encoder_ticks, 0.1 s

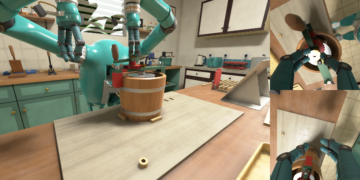R joints 130 93 -73 107 -64 109 33, 429 -314 286, -1 -1 -100, -96 -27 2, 29, tips 0 -24 145, 12 22 146, -12 22 146. L joints 141 31 -70 78 -65 103 -122, 431 -81 298, 0 -1 -100, -90 43 0, 24, tips 0 21 146, 12 -19 146, -12 -20 147. Torso joints 386. Base. Camera 889 -399 296, -78 56 -28, 59 81 0
3532,3102,1219,3267,1325,3286,2422,29,0,-24,145,12,22,146,-12,22,146,3653,2397,1246,2939,1306,3215,656,24,0,21,146,12,-19,146,-12,-20,147,386,0,0,2048

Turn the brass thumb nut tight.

3532,3102,1219,3268,1325,3286,2422,30,0,-25,146,12,22,146,-12,22,146,3636,2394,1275,2944,1284,3231,370,9,0,3,139,12,-7,142,-12,-5,142,386,0,0,2048
